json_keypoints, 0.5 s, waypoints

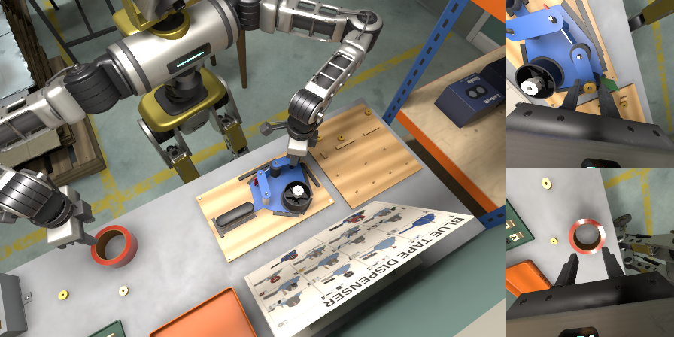R 264 -406 1005, 0 0 -100, -96 29 0, 44. L 383 116 935, -1 -2 -100, -66 75 -1, 33. Base. Camera 653 -209 1659, -38 26 -89, 61 79 -3
{"right": {"points": [264.1, -405.4, 1124.6, 294.9, -414.8, 1004.6, 233.5, -396.3, 1004.5]}, "left": {"points": [383.6, 118.8, 1055.2, 365.2, 135.9, 934.9, 400.0, 96.3, 935.5]}, "base": [0.0, 0.0, 0.000]}

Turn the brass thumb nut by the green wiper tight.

{"right": {"points": [264.1, -405.4, 1124.6, 294.9, -414.8, 1004.7, 233.6, -396.3, 1004.6]}, "left": {"points": [383.4, 118.6, 1055.0, 361.8, 132.2, 934.9, 403.4, 99.9, 935.3]}}
